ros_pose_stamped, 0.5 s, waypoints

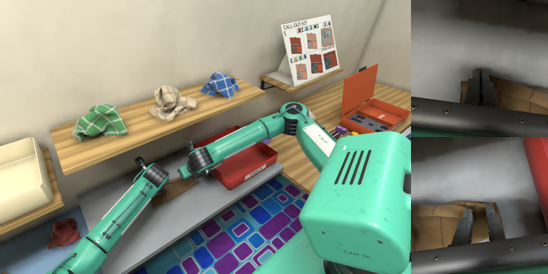R 656 -46 886, 55 -3 -84, -4 -100 0, 22. L 696 111 868, 55 -3 -83, -4 -100 1, 2. Base. Camera 65 281 1605, 64 -46 -61, -59 -81 -1
right_pose: {position: {x: 0.6560, y: -0.0457, z: 0.8859}, orientation: {x: 0.958, y: -0.020, z: 0.286, w: 0.007}}
right_gripper: {position: 0.0216}
left_pose: {position: {x: 0.6962, y: 0.1108, z: 0.8678}, orientation: {x: 0.958, y: -0.017, z: 0.287, w: 0.010}}
left_gripper: {position: 0.0019}
base: {forward: 0.0000, left: 0.0000, turn_left: 0.000}

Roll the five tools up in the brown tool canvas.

right_pose: {position: {x: 0.6659, y: -0.0485, z: 0.8960}, orientation: {x: 0.969, y: -0.020, z: 0.246, w: 0.006}}
left_pose: {position: {x: 0.6961, y: 0.1106, z: 0.8679}, orientation: {x: 0.958, y: -0.017, z: 0.287, w: 0.010}}
left_gripper: {position: 0.0006}
base: {forward: -0.0001, left: -0.0001, turn_left: 0.000}
